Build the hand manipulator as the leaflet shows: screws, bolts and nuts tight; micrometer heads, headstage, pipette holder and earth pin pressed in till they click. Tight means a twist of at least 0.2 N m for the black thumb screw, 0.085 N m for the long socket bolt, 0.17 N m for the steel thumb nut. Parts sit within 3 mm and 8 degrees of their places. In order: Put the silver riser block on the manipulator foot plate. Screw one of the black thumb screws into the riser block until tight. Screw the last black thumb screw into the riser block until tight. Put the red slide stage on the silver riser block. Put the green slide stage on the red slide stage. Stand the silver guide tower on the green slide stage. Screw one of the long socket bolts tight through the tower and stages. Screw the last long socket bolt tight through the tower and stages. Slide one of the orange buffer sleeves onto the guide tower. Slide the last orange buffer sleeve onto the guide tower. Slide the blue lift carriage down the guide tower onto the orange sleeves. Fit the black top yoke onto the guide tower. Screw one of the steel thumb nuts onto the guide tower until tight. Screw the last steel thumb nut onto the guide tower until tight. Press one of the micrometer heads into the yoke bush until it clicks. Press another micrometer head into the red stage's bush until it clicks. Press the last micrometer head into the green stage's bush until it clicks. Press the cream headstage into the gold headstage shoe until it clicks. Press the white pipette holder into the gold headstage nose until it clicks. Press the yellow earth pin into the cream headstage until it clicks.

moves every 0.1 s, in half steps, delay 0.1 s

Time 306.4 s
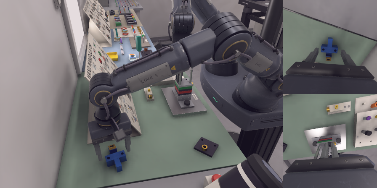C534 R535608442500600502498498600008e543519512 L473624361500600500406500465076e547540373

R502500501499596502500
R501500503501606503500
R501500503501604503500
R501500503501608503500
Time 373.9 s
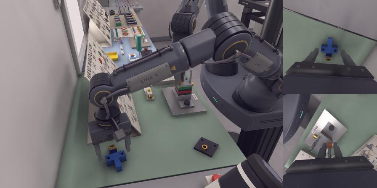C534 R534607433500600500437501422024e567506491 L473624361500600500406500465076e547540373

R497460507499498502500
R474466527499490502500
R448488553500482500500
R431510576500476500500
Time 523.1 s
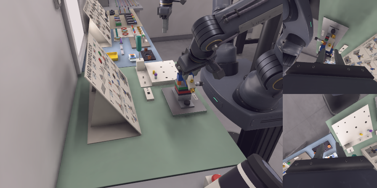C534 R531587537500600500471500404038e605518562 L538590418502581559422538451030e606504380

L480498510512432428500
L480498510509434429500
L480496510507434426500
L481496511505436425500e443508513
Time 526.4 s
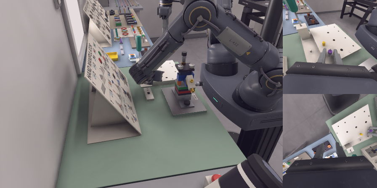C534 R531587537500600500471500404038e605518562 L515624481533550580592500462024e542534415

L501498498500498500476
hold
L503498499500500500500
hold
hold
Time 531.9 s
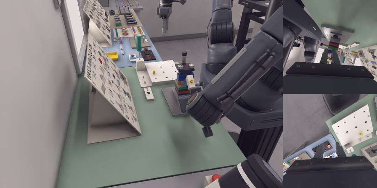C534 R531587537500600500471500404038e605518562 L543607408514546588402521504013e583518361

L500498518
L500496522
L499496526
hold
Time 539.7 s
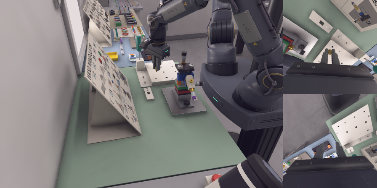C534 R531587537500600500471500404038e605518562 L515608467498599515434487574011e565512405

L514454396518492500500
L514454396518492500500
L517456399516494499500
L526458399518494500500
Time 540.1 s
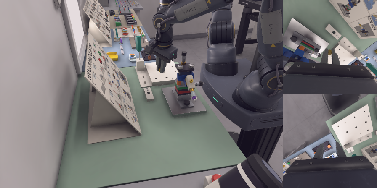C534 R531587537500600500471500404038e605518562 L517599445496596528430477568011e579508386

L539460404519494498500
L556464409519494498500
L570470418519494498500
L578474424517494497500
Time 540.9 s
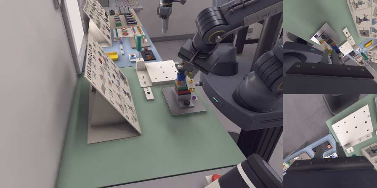C534 R531587537500600500471500404038e605518562 L541588413494586550425463555011e615504380

hold
hold
hold
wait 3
L500504500
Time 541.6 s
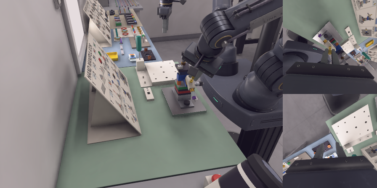C534 R531587537500600500471500404038e605518562 L542589412495586551424463554011e615504380

L499510502501498498500
L500510504
L500508504
L502508505
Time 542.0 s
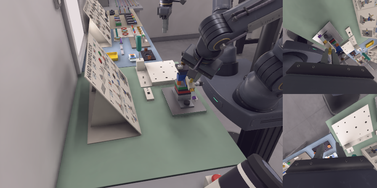C534 R531587537500600500471500404038e605518562 L542591413495586551424464553011e613504379

L502508505
hold
hold
hold
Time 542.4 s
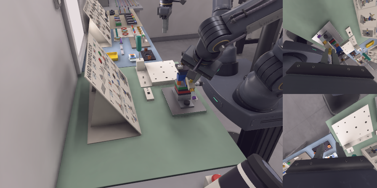C534 R531587537500600500471500404038e605518562 L542592414495586551424464553011e613504379

hold
L501504503
L502508505
L501510507
L500514509
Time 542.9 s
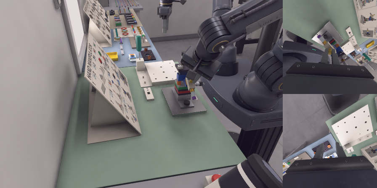C534 R531587537500600500471500404038e605518562 L542593414495586551424463553011e612504379

L500514509
hold
hold
L503504504
L503496499
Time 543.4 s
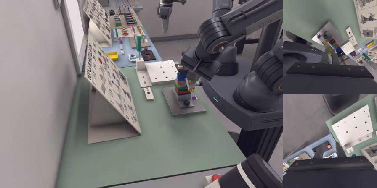C534 R531587537500600500471500404038e605518562 L542593414495586552424463553011e612504379

L504496497
hold
hold
L501498498
L501500498500500500510
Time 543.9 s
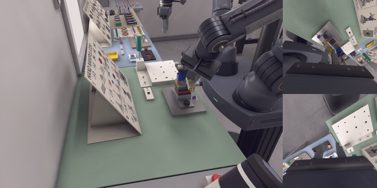C534 R531587537500600500471500404038e605518562 L542593414495586551424464553011e612504379

hold
hold
hold
hold
hold
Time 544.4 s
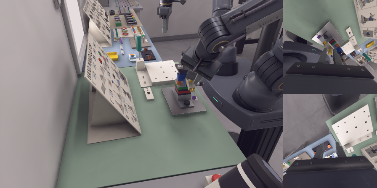C534 R531587537500600500471500404038e605518562 L542593414495586551424464553021e612504379

L502480490
L504460478500502500508
L508442460
L508428446502500501522
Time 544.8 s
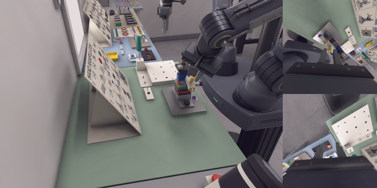C534 R531587537500600500471500404038e605518562 L542583408495586551424463554026e617504380

L510422438
L510422436500500500517
L509434444
L505454462
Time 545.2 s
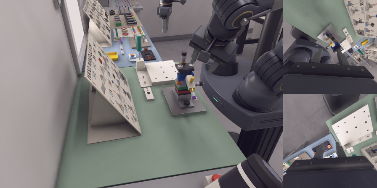C534 R531587537500600500471500404038e605518562 L544570397494586551424463553050e622503382

L503476479
hold
hold
hold
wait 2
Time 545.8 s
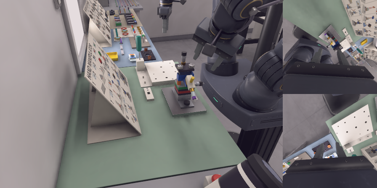C534 R531587537500600500471500404038e605518562 L544567394495586552424463554050e622503382

L499500502
hold
hold
hold
hold
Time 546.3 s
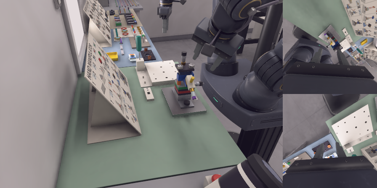C534 R531587537500600500471500404038e605518562 L544567395495586552424463554050e622503382

hold
hold
hold
hold
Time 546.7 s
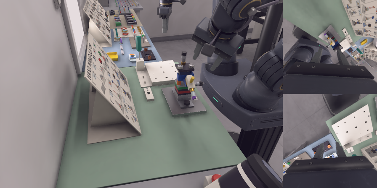C534 R531587537500600500471500404038e605518562 L544567394495586552424463554050e622503382

hold
hold
hold
hold
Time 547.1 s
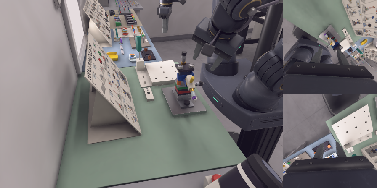C534 R531587537500600500471500404038e605518562 L544567394495586552424463554050e622503382

done
